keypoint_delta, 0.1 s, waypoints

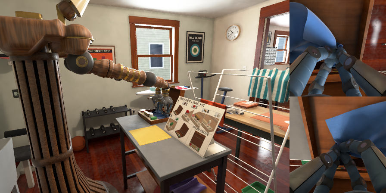R 196 498 1379, 3 100 -8, 35 7 93, 1, tips 0 -5 181, 16 2 177, 2 16 179, -8 5 183. L 121 498 1547, -4 100 7, -93 -6 35, 3, tips 0 7 182, 9 -4 176, 2 -16 178, -6 -4 182. Base. Camera 539, -1 22 98, 100 3 0

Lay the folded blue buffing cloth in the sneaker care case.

R502500498503501505500500497t500518490i484498491m498479488r528495484 L499501498507499500498499503t500479489i487504492m498519489r526504484 B500500500
